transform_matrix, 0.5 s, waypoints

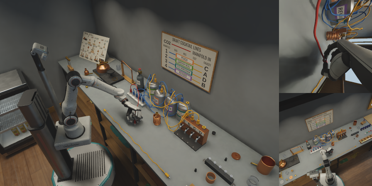R 582 -76 835, -16 -67 -72, 97 -26 2, 0, tips 22 50 153, 33 82 156, 9 62 99, -14 57 88, -30 57 80. Base. Camera 478 -1206 2029, 12 78 -61, 98 -19 -6
matrix: 0.202 0.966 -0.162 0.582 0.693 -0.257 -0.674 -0.076 -0.692 0.024 -0.721 0.835; gripper: 0.000; thumb: 0.022 0.050 0.153; index: 0.033 0.082 0.156; middle: 0.009 0.062 0.099; ring: -0.014 0.057 0.088; little: -0.030 0.057 0.080
base: 0.000 0.000 0.000

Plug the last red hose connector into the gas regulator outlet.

matrix: 0.384 0.920 -0.071 0.549 0.786 -0.367 -0.498 0.015 -0.484 0.135 -0.864 0.892; thumb: 0.028 0.069 0.145; index: 0.029 0.062 0.146; middle: 0.009 0.062 0.091; ring: -0.015 0.059 0.081; little: -0.030 0.059 0.073
